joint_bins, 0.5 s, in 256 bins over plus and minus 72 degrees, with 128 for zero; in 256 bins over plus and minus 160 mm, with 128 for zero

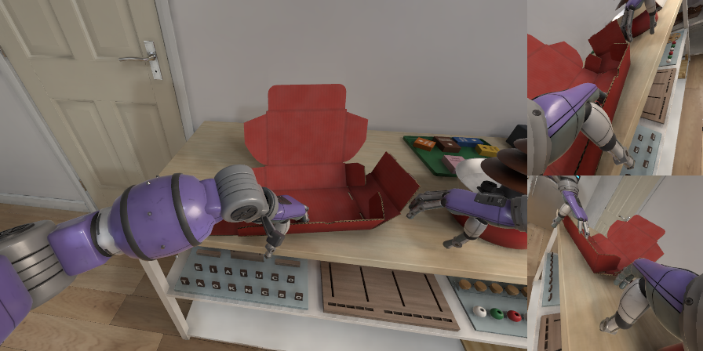R joints 63 37 4 80 79 -81 -55, 592 -309 800, 20 25 -95, 60 73 32, 73, tips 15 3 124, 21 91 125, 4 90 125, -12 91 122. L joints 93 33 -69 106 47 -64 29, 544 2 773, 4 -3 -100, -76 65 -5, 96, tips 15 12 123, 21 -105 124, 3 -112 124, -13 -107 121. Torso joints 301. Base. Camera 205 12 1197, 80 11 -60, 13 -99 0

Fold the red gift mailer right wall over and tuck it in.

127 128 129 128 128 128 127 192 128 128 128 128 128 128 128 128 128 128 128 128 141 125 135 122 146 119 117 255 128 128 128 128 128 128 129 127 127 128 128 128 128 128 128 128
